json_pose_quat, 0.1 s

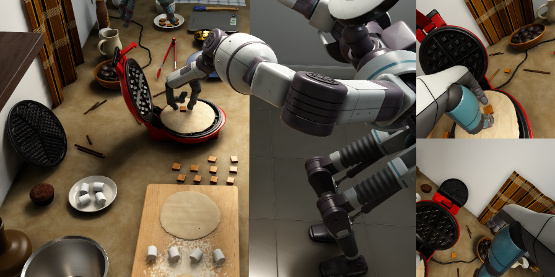R 798 -95 313, 0 0 -100, 100 0 0, 119, tips 21 -14 152, 30 130 154, 6 130 155. L 710 45 83, 1 0 -100, -100 0 -1, 12, tips 21 -35 153, 23 -81 155, 8 -54 93. Camera 727 1212 999, -6 -74 -67, -100 9 0
{"right": {"position": [0.798, -0.095, 0.313], "rotation": [0.000, -0.707, -0.707, 0.000], "gripper": 0.119, "thumb": [0.021, -0.014, 0.152], "index": [0.030, 0.130, 0.154], "middle": [0.006, 0.130, 0.155]}, "left": {"position": [0.710, 0.045, 0.083], "rotation": [0.002, -0.708, 0.706, -0.005], "gripper": 0.012, "thumb": [0.021, -0.035, 0.153], "index": [0.023, -0.081, 0.155], "middle": [0.008, -0.054, 0.093]}}

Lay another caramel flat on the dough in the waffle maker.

{"left": {"position": [0.709, 0.046, 0.094], "gripper": 0.014, "thumb": [0.021, -0.033, 0.153], "index": [0.023, -0.083, 0.155]}}
